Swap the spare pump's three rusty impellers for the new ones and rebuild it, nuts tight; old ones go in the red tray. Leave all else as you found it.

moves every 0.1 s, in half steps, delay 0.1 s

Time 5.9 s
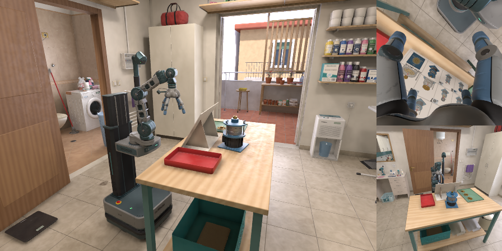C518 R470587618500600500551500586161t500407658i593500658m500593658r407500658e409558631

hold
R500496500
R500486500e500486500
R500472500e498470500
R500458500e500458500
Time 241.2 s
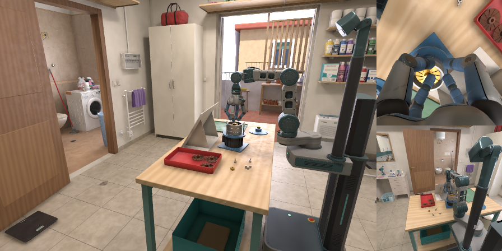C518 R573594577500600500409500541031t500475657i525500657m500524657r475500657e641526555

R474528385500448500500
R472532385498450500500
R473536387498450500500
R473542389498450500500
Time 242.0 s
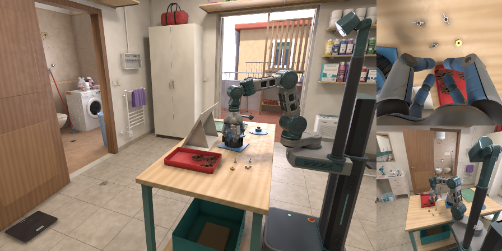C518 R561611529501600500406501467031t500475657i525500657m500525657r475500657e631528542

R482582428500458502500
R486584446500464502500
R491576469498474500500
R495562487498482500500
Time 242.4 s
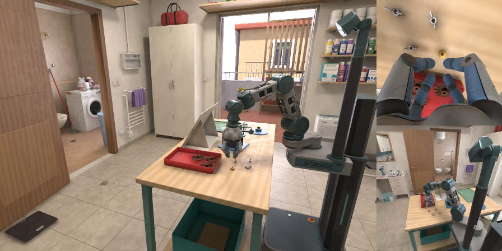C518 R558628515501600501419501441031t500475657i525500657m500525657r475500657e622533533

R498536498
R500512500498498502500
hold
hold
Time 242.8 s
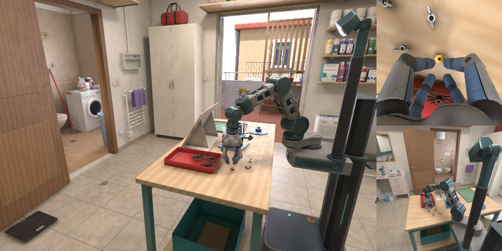C518 R558635513500600500423500436031t500475657i525500657m500525657r475500657e618535532

R508522500500494500500t500498500i502500500m500502500r498500500
R516544500500490500500
R515550501
R506542501
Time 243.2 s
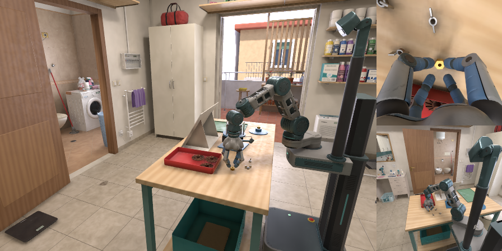C518 R560641514500600500426500433034t500473657i526500657m500526657r474500657e618536532

R502526500
hold
hold
Rt500502500i496500499m500496499r504500499
Rt500508497i487500495m500487495r513500495
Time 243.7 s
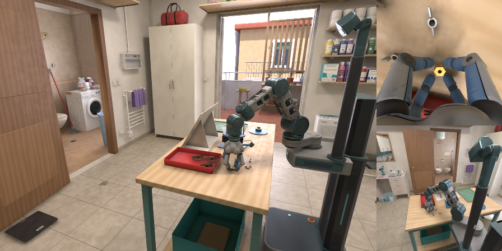C518 R560645513500600500426500433034t500473657i526500657m500526657r474500657e616537531

Rt500514493i478500489m500478489r522500489
Rt500516492i476500487m500476487r524500487
Ri481500489r519500489
Rt500511495i481500490m500482490r519500490
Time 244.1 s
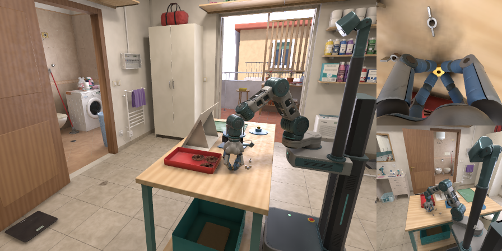C518 R560645513500600500426500433018t500480654i518500654m500517654r482500654e616537531

R500496500
R500480500
R500458502500498500500
R502426510500486500500
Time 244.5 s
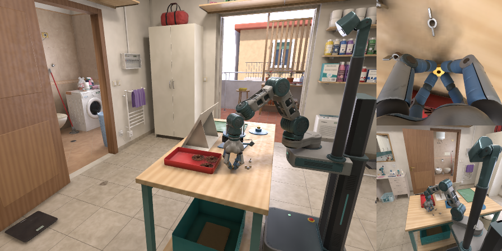C518 R560643513500600500426500433018t500480654i518500654m500517654r482500654e617537531

R503402522500474500500
R508392545500462500500
R515396566500452500500
R519406584502446498500
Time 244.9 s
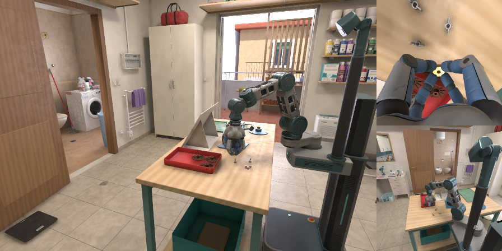C518 R562620522499600500446499416018t500480654i518500654m500517654r482500654e628529540

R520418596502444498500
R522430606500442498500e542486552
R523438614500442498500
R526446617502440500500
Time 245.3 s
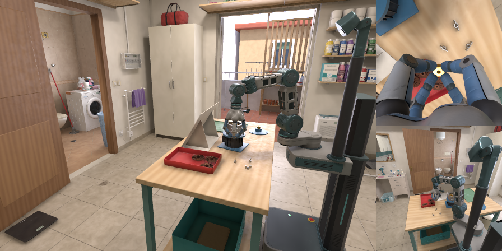C518 R566606541500600499480499402018t500480654i518500654m500517654r482500654e635527549

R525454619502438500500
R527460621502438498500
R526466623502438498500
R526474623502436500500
